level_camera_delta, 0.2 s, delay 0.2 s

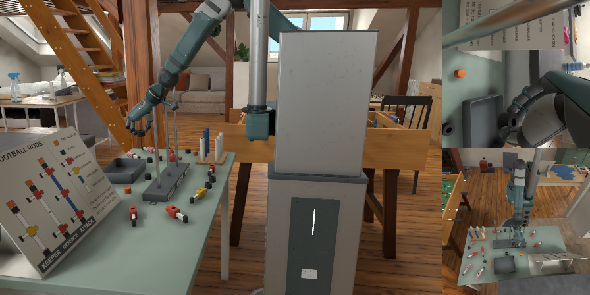R -301 287 1192, -12 86 50, -88 14 -45, 20, tips 15 28 124, 21 63 125, 4 63 125. Base. Camera 504, 0 28 96, 100 0 0

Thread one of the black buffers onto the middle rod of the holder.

R503433500500500500485t501511497i500493498m500496498 B500500500
